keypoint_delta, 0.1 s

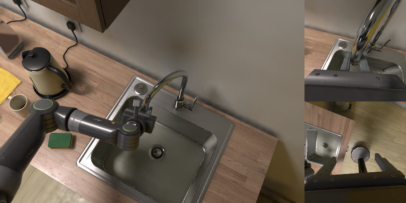R 116 557 -166, 0 100 0, -8 0 -100, 110. L -18 908 395, 24 64 73, 95 0 -31, 23. Camera 2039, 1 91 43, 100 -1 0

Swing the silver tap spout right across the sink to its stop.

R499501497 L544498465483501505527501492
